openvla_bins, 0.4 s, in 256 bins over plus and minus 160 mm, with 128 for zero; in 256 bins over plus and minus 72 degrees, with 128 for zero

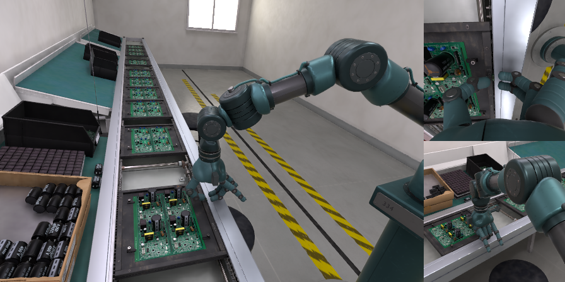R -14 174 758, -5 89 46, 96 -8 27, 13, tips 0 -17 128, 35 103 129, 12 14 131, -12 14 130, -35 102 129. Camera 562, 9 -89 -45

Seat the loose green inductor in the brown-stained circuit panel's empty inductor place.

130 119 124 129 115 122 27 128 128 128 128 128 128 128 128 128 128 128 128 128 128 128
